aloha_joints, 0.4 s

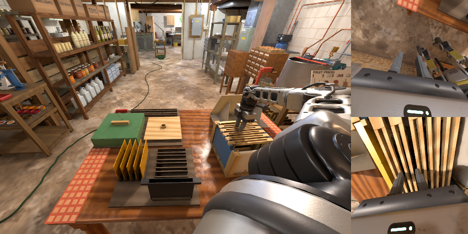R joints 112 99 -131 61 -83 71 -89, 229 -703 186, 0 0 -100, -77 63 0, 31. L joints 96 50 -92 112 -85 91 23, 410 191 329, 0 0 -100, -63 -77 0, 34. Torso joints 468. Base. Head -46 36. Camera 101 -63 646, 57 -58 -58, -72 -70 0
[1.676, 0.866, -1.606, 1.948, -1.490, 1.586, 0.396, 0.31, 1.953, 1.728, -2.294, 1.061, -1.446, 1.238, -1.553, 0.28, 0.468, 0.000, 0.000, 0.000, -0.800, 0.620]

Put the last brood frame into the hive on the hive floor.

[1.676, 0.866, -1.606, 1.948, -1.490, 1.586, 0.396, 0.31, 1.951, 1.732, -2.282, 1.068, -1.456, 1.247, -1.547, 0.33, 0.468, 0.000, 0.000, 0.000, -0.800, 0.620]
